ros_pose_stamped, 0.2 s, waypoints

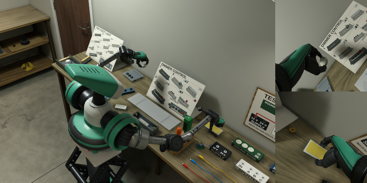R 696 -343 930, 0 0 -100, 100 6 0, 51, tips 15 14 124, 23 80 125, 6 80 125, -10 40 61, -21 40 55. L 599 280 1165, 36 3 -93, -88 35 -32, 20, tips 15 -22 124, 15 -69 125, 6 -45 63, -10 -43 56, -22 -42 51. Base. Camera -520 -955 2232, 51 59 -62, 77 -64 2
right_pose: {position: {x: 0.6956, y: -0.3432, z: 0.9300}, orientation: {x: -0.687, y: -0.727, z: 0.000, w: 0.002}}
right_gripper: {position: 0.0507}
right_thumb: {thumb_x: 0.0149, thumb_y: 0.0142, thumb_z: 0.1243}
right_index: {index_x: 0.0235, index_y: 0.0799, index_z: 0.1254}
right_middle: {middle_x: 0.0062, middle_y: 0.0800, middle_z: 0.1250}
right_ring: {ring_x: -0.0098, ring_y: 0.0400, ring_z: 0.0613}
right_little: {little_x: -0.0207, little_y: 0.0396, little_z: 0.0551}
left_pose: {position: {x: 0.5993, y: 0.2805, z: 1.1649}, orientation: {x: -0.565, y: 0.805, z: -0.090, w: 0.158}}
left_gripper: {position: 0.0195}
left_thumb: {thumb_x: 0.0146, thumb_y: -0.0223, thumb_z: 0.1242}
left_index: {index_x: 0.0149, index_y: -0.0689, index_z: 0.1253}
left_middle: {middle_x: 0.0063, middle_y: -0.0448, middle_z: 0.0629}
left_ring: {ring_x: -0.0103, ring_y: -0.0430, ring_z: 0.0561}
left_little: {little_x: -0.0218, little_y: -0.0417, little_z: 0.0508}
base: {forward: 0.0000, left: 0.0000, turn_left: 0.000}

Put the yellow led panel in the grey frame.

right_pose: {position: {x: 0.6955, y: -0.3427, z: 0.9495}, orientation: {x: -0.687, y: -0.727, z: 0.000, w: 0.003}}
right_gripper: {position: 0.0359}
right_thumb: {thumb_x: 0.0161, thumb_y: 0.0345, thumb_z: 0.1205}
right_index: {index_x: 0.0225, index_y: 0.0688, index_z: 0.1237}
right_middle: {middle_x: 0.0060, middle_y: 0.0688, middle_z: 0.1223}
right_ring: {ring_x: -0.0098, ring_y: 0.0401, ring_z: 0.0597}
right_little: {little_x: -0.0204, little_y: 0.0396, little_z: 0.0540}
left_pose: {position: {x: 0.5991, y: 0.2803, z: 1.1646}, orientation: {x: -0.565, y: 0.805, z: -0.090, w: 0.158}}
left_gripper: {position: 0.0040}
left_thumb: {thumb_x: 0.0152, thumb_y: -0.0334, thumb_z: 0.1222}
left_index: {index_x: 0.0163, index_y: -0.0579, index_z: 0.1229}
left_middle: {middle_x: 0.0063, middle_y: -0.0448, middle_z: 0.0628}
left_ring: {ring_x: -0.0107, ring_y: -0.0425, ring_z: 0.0559}
left_little: {little_x: -0.0213, little_y: -0.0417, little_z: 0.0507}
base: {forward: -0.0001, left: -0.0001, turn_left: 0.000}
